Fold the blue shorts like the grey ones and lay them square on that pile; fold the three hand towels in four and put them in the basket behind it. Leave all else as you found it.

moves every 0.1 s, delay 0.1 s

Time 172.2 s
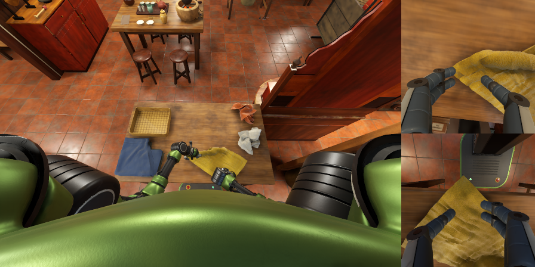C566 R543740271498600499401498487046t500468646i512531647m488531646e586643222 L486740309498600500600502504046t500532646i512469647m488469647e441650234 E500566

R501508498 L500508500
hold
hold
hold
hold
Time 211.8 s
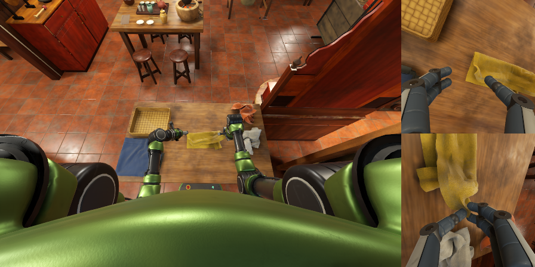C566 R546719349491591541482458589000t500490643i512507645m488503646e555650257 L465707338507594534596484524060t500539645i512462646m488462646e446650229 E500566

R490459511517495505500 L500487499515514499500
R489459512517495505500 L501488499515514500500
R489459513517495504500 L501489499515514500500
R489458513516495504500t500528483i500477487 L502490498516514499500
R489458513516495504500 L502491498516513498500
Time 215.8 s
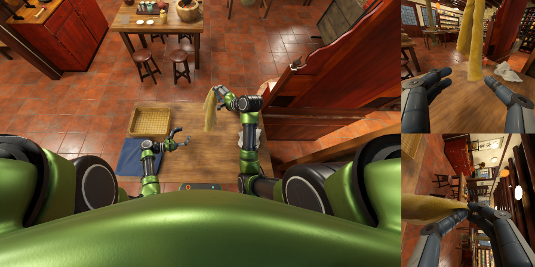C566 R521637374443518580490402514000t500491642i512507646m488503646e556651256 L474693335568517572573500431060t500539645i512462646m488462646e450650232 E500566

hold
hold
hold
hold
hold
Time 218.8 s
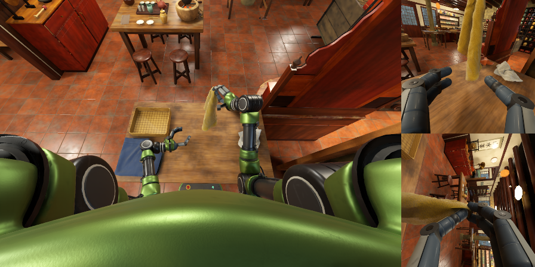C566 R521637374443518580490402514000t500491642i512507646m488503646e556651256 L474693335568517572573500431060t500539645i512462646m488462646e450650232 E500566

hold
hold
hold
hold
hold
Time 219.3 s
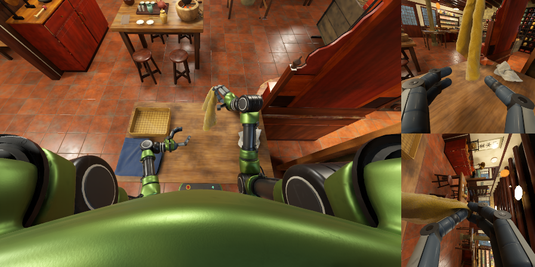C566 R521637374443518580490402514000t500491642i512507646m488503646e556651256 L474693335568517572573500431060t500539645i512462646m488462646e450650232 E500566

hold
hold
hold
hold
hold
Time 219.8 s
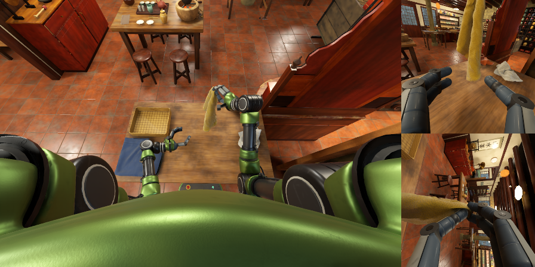C566 R521637374443518580490402514000t500491642i512507646m488503646e556651256 L474693335568517572573500431060t500539645i512462646m488462646e450650232 E500566

hold
hold
hold
hold
hold
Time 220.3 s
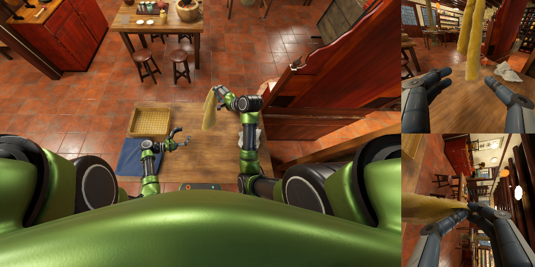C566 R521637374443518580490402514000t500491642i512507646m488503646e556651256 L474693335568517572573500431060t500539645i512462646m488462646e450650232 E500566

hold
hold
hold
hold
hold
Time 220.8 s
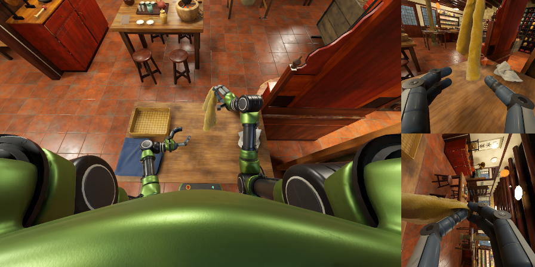C566 R521637374443518580490402514000t500491642i512507646m488503646e556651256 L474693335568517572573500431060t500539645i512462646m488462646e450650232 E500566

R492500501500501500500 L495498498497498500500t500492500i500508500m500508500
R483501503499503501500 L490497497493496501500t500488500i500512500m500512500
R469503507498506501500 L482495496487493502500t500488500i500512500
R459505510497508501500 L476494495483490503500t500488500i500512500m500512500
R452506512496510501500 L472493495481488503500t500495500i500504500m500504500
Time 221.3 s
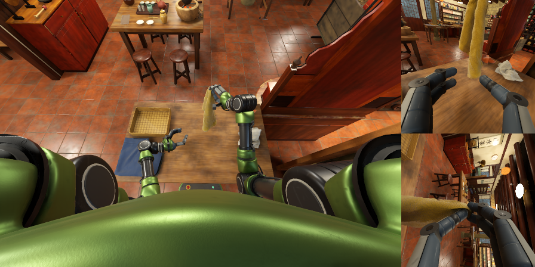C566 R515638376446518582491402516000t500491642i512507646m488503646e555650257 L471692335564525573576495435039t500528645i512473647m488472646e451650230 E500566

R450506513496510501500 L471493495480488503500t500491498i500507499m500507499
R449506513496510502500 L471493495480488503500t500497500i500503500m500502500
R450508512496510502500 L471493496480488503500t500496500i500505500m500504500
R450510511495511502500 L471494495480487503500m500503501
R451513509495512501500 L471494495479487503500t500490497i500508498m500508498
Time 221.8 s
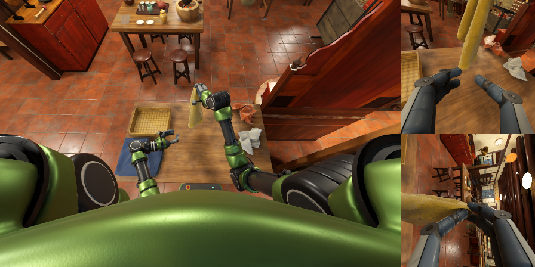C566 R495641382458522588496403523000t500491642i512507645m488504646e549649264 L459690333550548572586482452024t500520645i512480646m488479646e455649227 E500566

R454519505493512500500 L471495495479488503500t500499500i500501500m500502500
R460527499492511498500 L471495495480488503500t500493497i500506498m500505498
R471535492490509497500 L472497496481487503500t500504502i500498501m500498501
R483540485490508496500 L474497496482485503500
R498542479491507496500 L476498496483483502500
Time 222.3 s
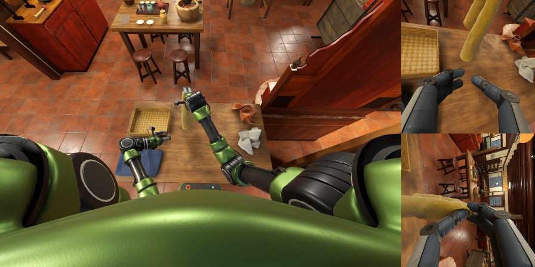C566 R478652383473533591498406534000t500491642i512507645m488504646e540646271 L446689331535570562594475475014t500516644i512485646m488484646e457649228 E500566

R510541475491506497500 L477499495484482502500
R519539473491505497500 L478500495484482502500
R524537472489503497500 L478501495484482502500
R527534473489503497500 L478501496484482502500
R529533473488502497500 L477501497485482502500
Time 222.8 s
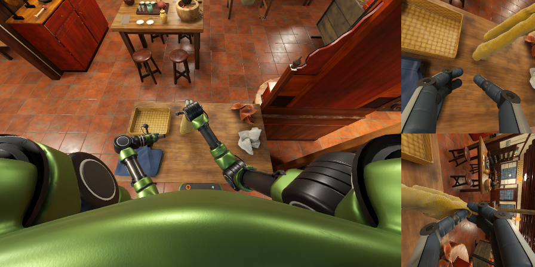C566 R483669373482546587497411546000t500491642i512507645m488503646e541648266 L436689329519584551597475505019t500519646i512483646m488482646e457649229 E500566

R529532473489502497500 L477501497485482502500
R530532472490502497500 L476502497484482502500
R530532472490502497500 L476502496484482502500
R531531472491502497500 L477503496484482502500
R531531473491502497500 L477502496485482502500
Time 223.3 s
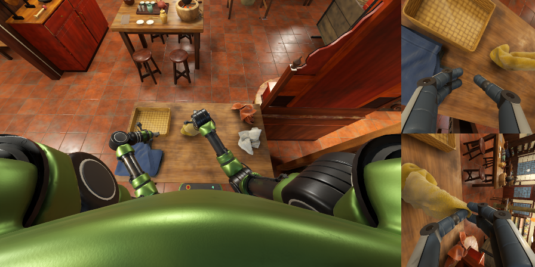C566 R495683362486559579494419559000t500491642i512506645m488503646e548650258 L426691328506594533592482534019t500519646i512483646m488482646e455650232 E500566

R530530474491502498500 L478502497485482502500
R521521481 L484501497489487502500
R512511489
R504503495499500499500
R501500498
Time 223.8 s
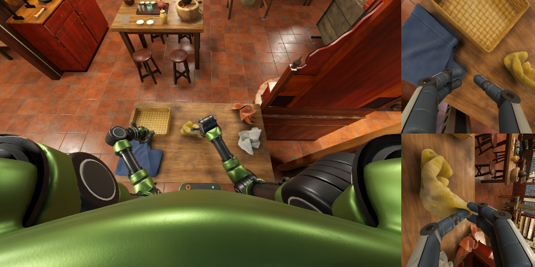C566 R504692354489567574494425566000t500491643i512506645m488503646e553651251 L418692327499598518584491554019t500519646i512483646m488482646e452651236 E500566

hold
hold
hold
L501500499
hold
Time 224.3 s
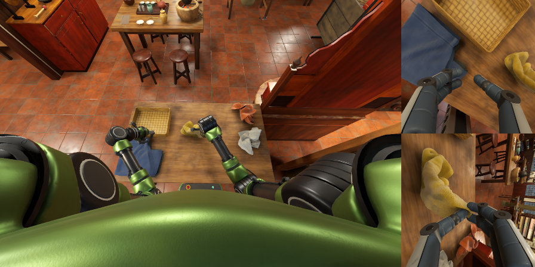C566 R504692354490567574493426566000t500491643i512506645m488503646e553651251 L418692327499598518584491554019t500519646i512483646m488482646e452651236 E500566

hold
R510509490497501500500 L497500499498497500500
R520519482494501499500 L494501498496495500500
R529528474491501498500 L494500498496495501500
R532530472491502498500 L496500498497497501500
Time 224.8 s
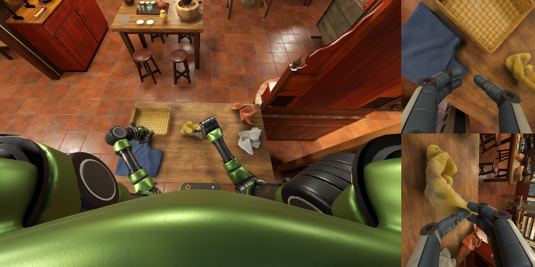C566 R509697350491571570493429570000t500491643i512506645m488503646e555651248 L417692326498599515582493557019t500519646i512483646m488482646e451651237 E500566

R532530471491502498500 L499499499
R532530472491501498500
R532530472491501498500
R532530471491500498500
R532529471491500499500
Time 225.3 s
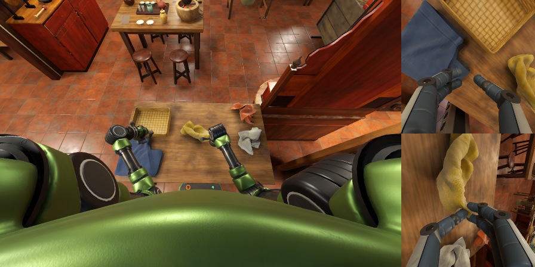C566 R522710339494579561492439579000t500491643i512506645m488503646e559651240 L416692326497599514581494558019t500519646i512483646m488482646e451651237 E500566

R533528470491500499500
R533527471491501499500
R533527470490501499500
R533527470490500499500
R533527470490500499500
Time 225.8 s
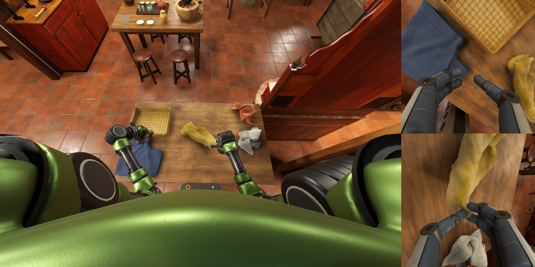C566 R534721328495586551492449586000t500491643i512506645m488503646e560650233 L416692327497599514581494558019t500519646i512483646m488482646e451651237 E500566

R533525470489500498500
R534525469489500498500
R535522469490500499500
R536521468491500499500
R537518468491501499500
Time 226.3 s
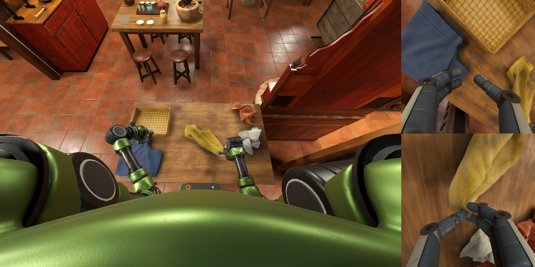C566 R550732314496593537491463592000t500491642i512506645m488503646e558650228 L416692327497599514581494558019t500519646i512483646m488482646e451651237 E500566

R537516467491501498500
R538514467491500498500
R537513468491500499500
R532511472492500499500
R525508478493500499500
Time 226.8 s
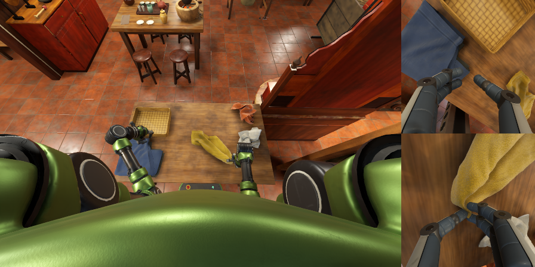C566 R565738301497597525491475596000t500491642i512506645m488503646e553649225 L416692327497599514581494558019t500519646i512483646m488482646e451651238 E500566

R515504486
hold
R503500497
hold
hold
hold
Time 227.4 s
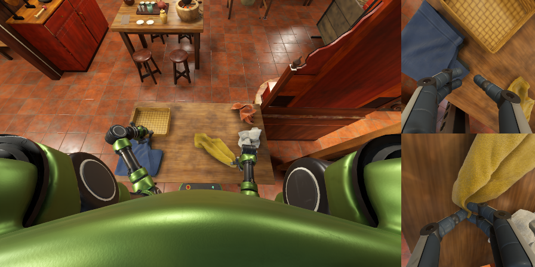C566 R569740298498598521490479597000t500491642i512506645m488503646e552649225 L416692327497599514581494558019t500519646i512483646m488482646e451651238 E500566

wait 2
L509503502500499500500t500504500i500495500m500496500
L519506506499499499500t500513500i500487500m500488500
L533511511498498499500i500487500m500488500
L543514514497497499500
L550517517497497499500m500495500
L553518518497496499500
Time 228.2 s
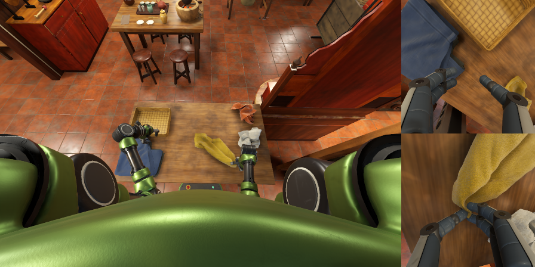C566 R569739298498598521490479597000t500491642i512506645m488503646e552649225 L427696330498599511580495560044t500531646i512470647m488470646e450651236 E500566

L553518518497496499500
L553518518497496499500
L553518518497496498500
L553519518497496498500
L553519518496496498500
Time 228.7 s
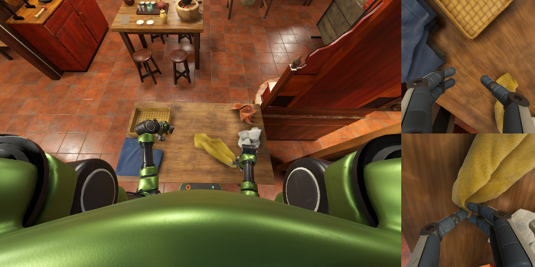C566 R569740298498598521490479597000t500491642i512506645m488503646e552649225 L446703338498600506576498564045t500532646i512469647m488469646e447651238 E500566

L553520518496496498500
L553521517497497499500
L552523516498497499500
L551525516499497499500
L549528515
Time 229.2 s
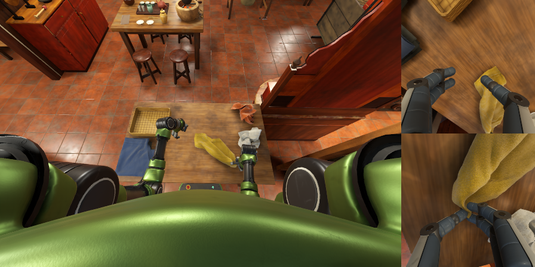C566 R569740298498598521490479597000t500491642i512506645m488503646e552649225 L468712345499600500573500568046t500532646i512469647m488469646e446651247 E500566

L547531514500498499500
L545534513
L543537512501498500500
L539539510500498500500
L528537507
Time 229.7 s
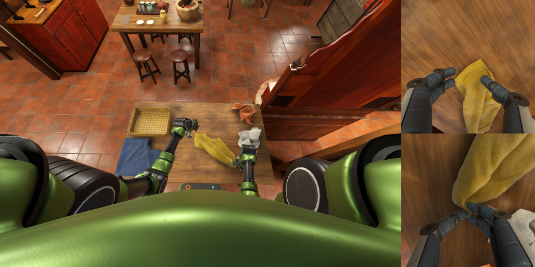C566 R569740298498598521490479597000t500491642i512506645m488503646e552649225 L488725351500600499571501571046t500532646i512469647m488469646e450650259 E500566

L516531504500499500500
L506520501500500500500
L502510499
hold
hold
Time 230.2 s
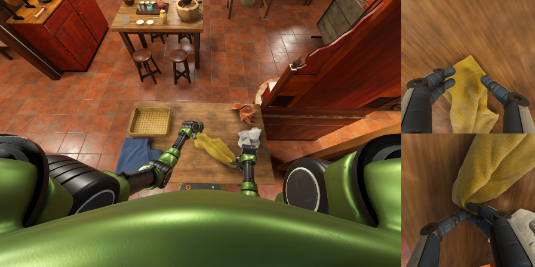C566 R569740298498598521490479597000t500491642i512506645m488503646e552649224 L495737353499600499570502571046t500532646i512469647m488469646e454648267 E500566

hold
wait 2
L499499500
L498499500
hold
hold
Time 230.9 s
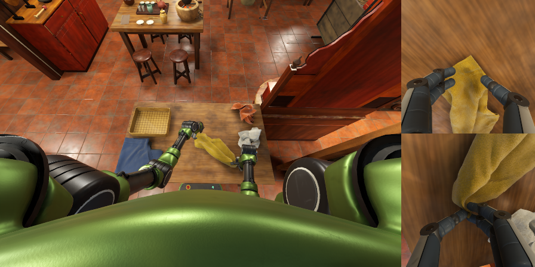C566 R569740298498598521490479597000t500491642i512506645m488503646e552649225 L495737354499600499570501571046t500532646i512469647m488469646e454648267 E500566

hold
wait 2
L500504498
L500507498
L499511497500500501500
L499511497
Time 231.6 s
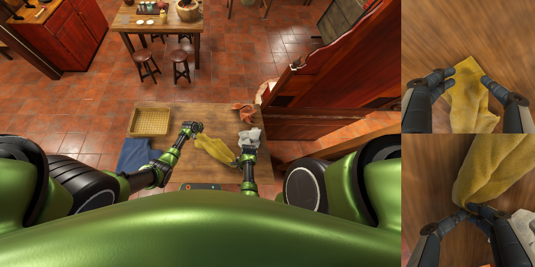C566 R569740298498598521490479597000t500491642i512506645m488503646e552649225 L495739353499600499570501571046t500532646i512469647m488469646e454648267 E500566

L499511498
L500510498
L500507498
hold
L499501499
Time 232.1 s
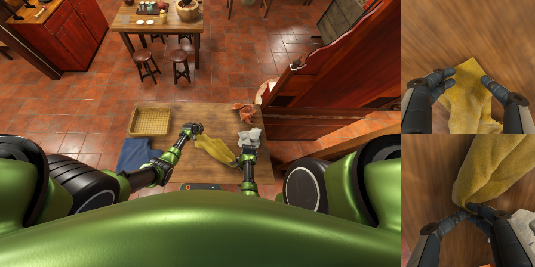C566 R569740298498598521490479597000t500491642i512506645m488503646e552649225 L495743353498600499570502572046t500532646i512469647m488469646e455647269 E500566

hold
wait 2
L500500499
L500502499
L500504499
L500505499
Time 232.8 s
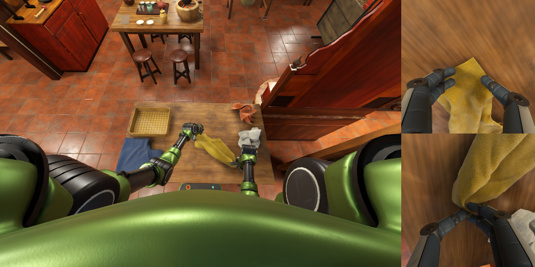C566 R569740298498598521490479597000t500491642i512506645m488503646e552649225 L495744353498600499570502571046t500532646i512469647m488469646e455647269 E500566

L500505499
L500505499
L500504499
L499505499
L499499499t500501500
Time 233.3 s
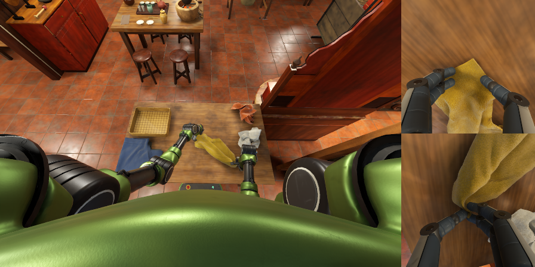C566 R569740298498598521490479597000t500491642i512506645m488503646e552649225 L495745353499600499570502572045t500531645i512469647m488469646e456647271 E500566

hold
Lt500502500
hold
Lm500501500
hold
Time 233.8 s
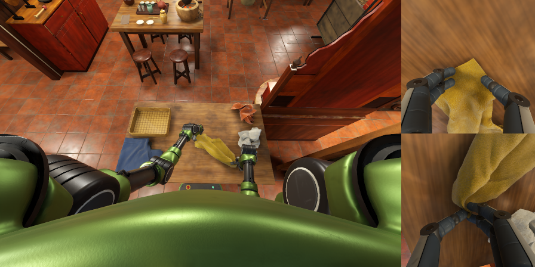C566 R569740298498598521490479597000t500491642i512506645m488503646e552649225 L495745353498600499570502572046t500532645i512469646m488469646e456647270 E500566

hold
L500501499
L500502499
hold
Lt500501501
Lm500500501
L500502499
hold
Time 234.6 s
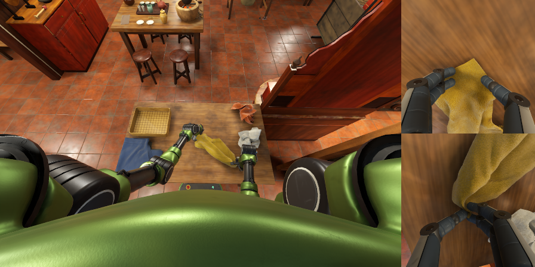C566 R569740298498598521490479597000t500491642i512506645m488503646e552649225 L495745353499600499570502572046t500532646i512469646m488469647e456647271 E500566

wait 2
Lm500500499
Lt500495500i500505500m500506499
hold
Lt500495500m500505500
Lt500495500i500505500m500504500
Lt500495500i500505500m500504500
Lt500495500m500504500
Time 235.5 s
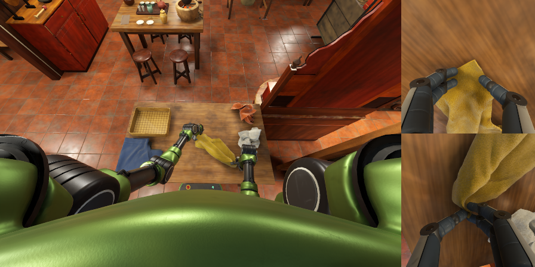C566 R569740298498598521490479597000t500491642i512506645m488503646e552649225 L495745353499600499570501571036t500527646i512474646m488474646e456647271 E500566

Lt500495500i500505500m500504500
Lt500495500i500505500m500504500
Lt500495500m500504500
Lt500495500i500505500m500504500
Lt500495500i500505500m500504500
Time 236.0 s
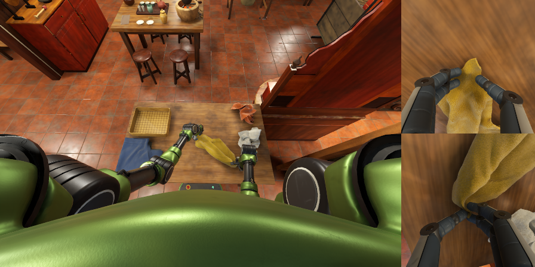C566 R569740298498598521490479597000t500491642i512506645m488503646e552649225 L495745353499600499570501571025t500521645i512480646m488479646e456647271 E500566

Lt500495500m500504500
Lt500495500i500505500m500504500
Lt500495500i500505500m500504500
L499503498t500496500m500504500
Lt500496500i500505500m500504500
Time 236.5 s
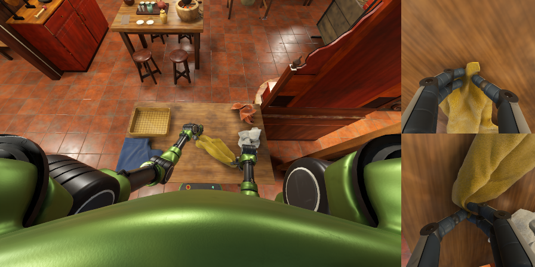C566 R569740298498598521490479597000t500491642i512506645m488503646e552649225 L495745353499600499570502571011t500514645i512487646m488484646e456647271 E500566

L499502498t500496500i500505500m500504500
Lt500496500i500505500m500504500
Lt500496500i500505500m500504500
Lt500501500i500506500m500504500
Li500507499m500505500
Li500502499m500505500
Lt500499500m500506500
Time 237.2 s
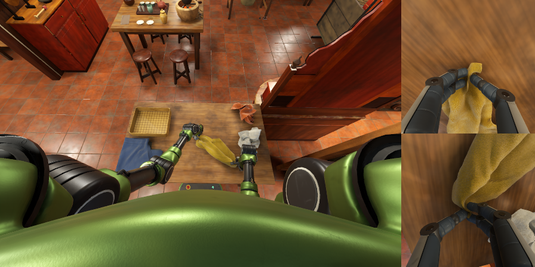C566 R569740298498598521490479597000t500491642i512506645m488503646e552649225 L495745353498600499570502571005t500512646i512492648m488489647e456647271 E500566

L499502499t500499500m500506500
Lm500506500
Lt500494498i500506498m500505498
Lt500481491i500516493m500515492
L500502499t500470482i500525487m500523486
Lt500467478i500528484m500526484
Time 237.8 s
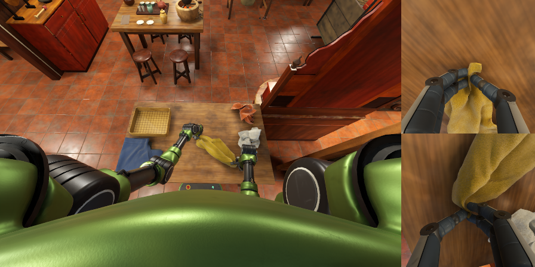C566 R569740298498598521490479597000t500491642i512506645m488503646e552649225 L495745353498600499570502571002t500512645i512492647m488494647e456647271 E500566

Lt500468479m500525485
hold
hold
L499502498
hold
hold
hold
hold
hold
L499503498
hold
L499502498
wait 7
R499494500 L498495497500500499500
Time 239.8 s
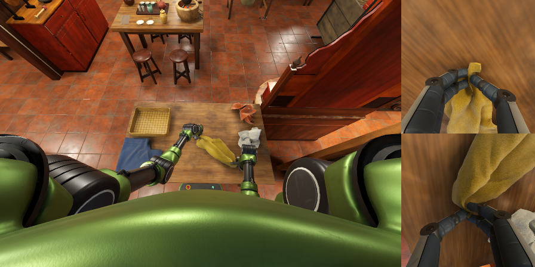C566 R569740298498598521490479597000t500491642i512506645m488503646e552649225 L495745353498600499570502572001t500511645i512492647m488494646e456647271 E500566

R498489500501499500500 L496487497
R497480502 L494475495
R496474503502498500500 L491465494501500499500m500524486
R495469506502498499500 L488459492
R494468508503497499500 L485459490
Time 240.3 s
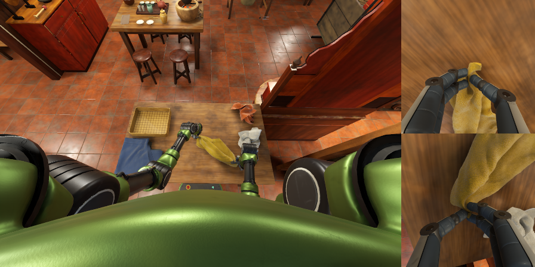C566 R568732299498597523488477597000t500491642i512506645m488503646e552648222 L492736351500600500570500572001t500511645i512492647m488494646e452649263 E500566

R493467511505497500500 L482460488500498499500
R492467513507496501500 L480462486500497500500
R492467515508495501500 L478463485500496500500
R491467515509495500500 L477464484500496500500
R491468516509495500500 L477465483500495500500
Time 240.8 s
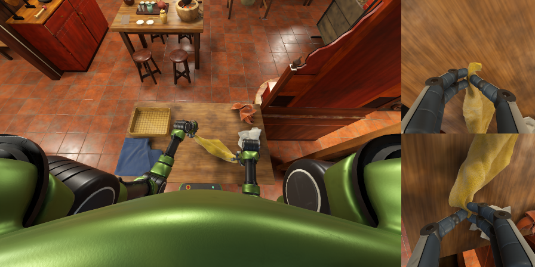C566 R565720304496595530484470594000t500491642i512506645m488503646e552648220 L485721347500600500567500574001t500511645i512492647m488494646e448651254 E500566

R490468516509495501500 L476466482500495500500
R490468517509495501500 L475466482500495500500
R489469518510495501500 L475467482500496500500
R488470519509495501500 L474468481500496500500
R486471519508495501500 L473470480500496501500
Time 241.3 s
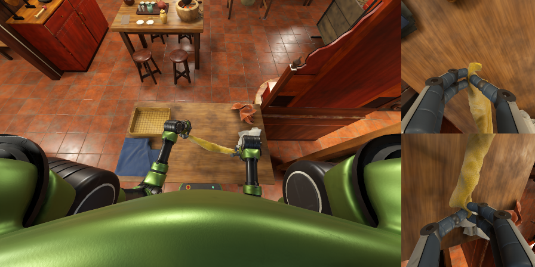C566 R560705313493590543477456587000t500491642i512506645m488503646e554647218 L474706339501600500562499578001t500511645i512492647m488494646e445651241 E500566

R485473520507495501500 L471472479499496501500
R482475521506495501500 L469475479499497501500
R480478523505494501500 L468477478500497500500
R478480523504494501500 L468480478500497500500
R480483520504495501500 L472484480500497500500
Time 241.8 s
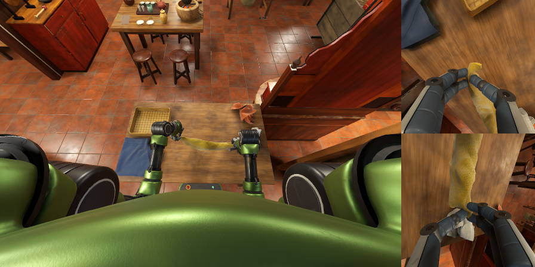C566 R554696321488586549472450582000t500491642i512506645m488503646e556648222 L463697332501600500559499581001t500511645i512492647m488494646e444650233 E500566

R483487515503496501500 L478488484
R489492509 L487492490
L493496494
hold
hold
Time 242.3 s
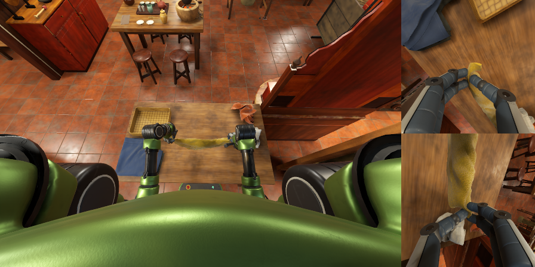C566 R548692326485585551469447579000t500491642i512506645m488503646e558649227 L456693327500600500557500582001t500511645i512492647m488494646e446649227 E500566

hold
L500499499500499500500
hold
hold
hold
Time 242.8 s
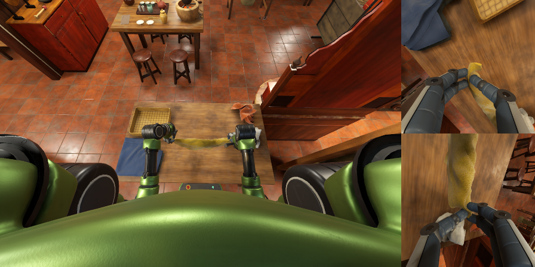C566 R548692326485585551469447579000t500491642i512506645m488503646e558649227 L456693327500600500556500583001t500511645i512492647m488494646e446649227 E500566

hold
hold
hold
hold
hold
R500504502 L500504502
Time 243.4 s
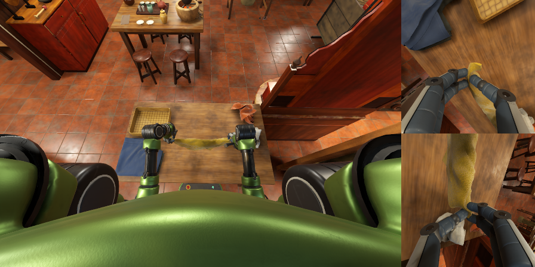C566 R548692326485585551469447579000t500491642i512506645m488503646e558649227 L456693327500600500556500583001t500511645i512492647m488494646e446649227 E500566

R500510506 L500510505
R500518511499500499500 L500517510
R501524515498500499500 L500523514
R501527517 L501526517
R501528519498500499500 L501527519
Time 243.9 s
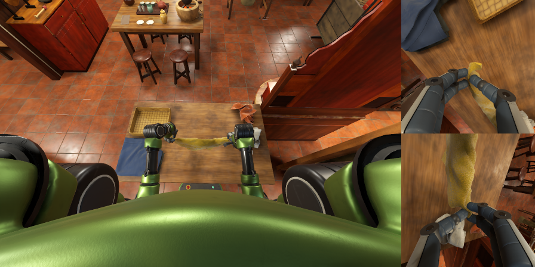C566 R549697329486585550468448579000t500491642i512506645m488503646e557650230 L456697330500600500556500583001t500511645i512492647m488494646e446650229 E500566

R500527520 L501526520
R500526522499500499500 L501526521
R501525522499500499500 L501525522
R501524523 L501524523
R501523524499501498500 L501524524
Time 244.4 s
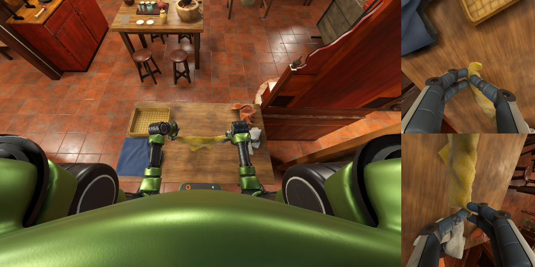C566 R549710339487587548468451581000t500491642i512506645m488503646e556651241 L456710339500600500556500583001t500511645i512492647m488494646e446651239 E500566

R501523525 L500523525
R501522525 L501523525
R501522525500500498500 L501523525
R501521525 L501523525
R501521525499500498500 L501522525
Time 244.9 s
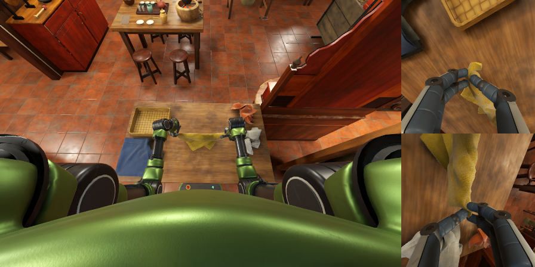C566 R549719350489587547467452581000t500491642i512506645m488503646e556651253 L457720349500600500556500583001t500511645i512492647m488494646e446651251 E500566

R501521526 L501521526
R501520526 L501521526
R501520527500501499500 L501520527501500501500
R501519527500501498500 L501519527502500501500
R501517528 L502517528503500500500
